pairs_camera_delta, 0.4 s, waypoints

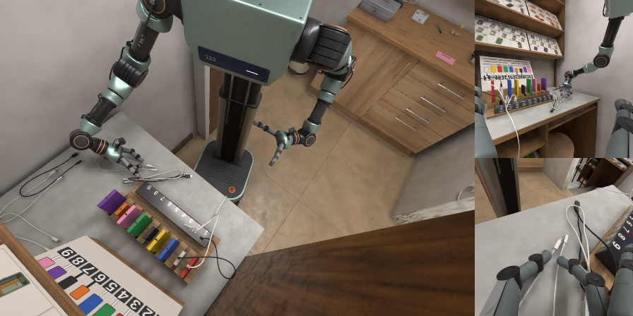R -429 16 992, 65 36 66, 28 70 -66, 52, tips 0 -12 146, 12 102 129, -12 12 147. L 98 -69 938, -91 11 -40, -29 -86 42, 126, tips 0 96 132, 12 -103 128, -12 -103 128. Base. Camera 1848, 12 -42 -90

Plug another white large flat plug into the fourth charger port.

R: position x=+6 y=+7 z=+19 rotation rx=+0.3 ry=+0.3 rz=-0.1 grip=+1 thumb thumb_x=+0 thumb_y=+0 thumb_z=+0 index index_x=+0 index_y=+2 index_z=-2 middle middle_x=+0 middle_y=+0 middle_z=+0 | L: position x=+0 y=+0 z=+0 thumb thumb_x=+0 thumb_y=+0 thumb_z=+0 index index_x=+0 index_y=+0 index_z=+0 middle middle_x=+0 middle_y=+0 middle_z=+0 | base forward=+0 left=+0 turn_left=+0.0
